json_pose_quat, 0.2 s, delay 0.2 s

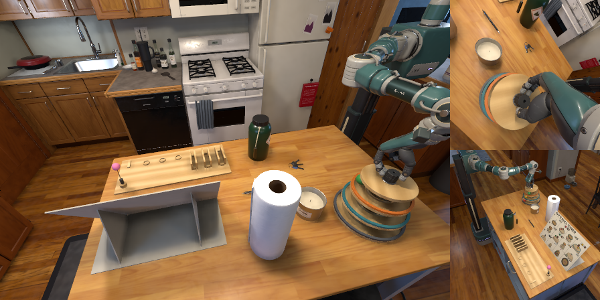R 546 -484 206, 31 11 -94, -90 -27 -33, 33, tips 15 22 125, 24 69 125, 6 71 125, -10 42 56, -22 41 51. Base. Camera 870 -1038 667, -76 12 -64, 19 98 -4
{"arm": {"position": [0.546, -0.484, 0.206], "rotation": [0.138, -0.792, 0.588, -0.096], "gripper": 0.033, "thumb": [0.015, 0.022, 0.125], "index": [0.024, 0.069, 0.125], "middle": [0.006, 0.071, 0.125], "ring": [-0.010, 0.042, 0.056], "little": [-0.022, 0.041, 0.051]}, "base": [0.000, 0.000, 0.000]}

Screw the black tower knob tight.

{"arm": {"position": [0.546, -0.484, 0.208], "rotation": [0.156, -0.897, 0.409, -0.067], "gripper": 0.045, "thumb": [0.015, 0.017, 0.125], "index": [0.024, 0.076, 0.125], "middle": [0.006, 0.077, 0.125], "ring": [-0.010, 0.041, 0.062], "little": [-0.021, 0.039, 0.057]}}
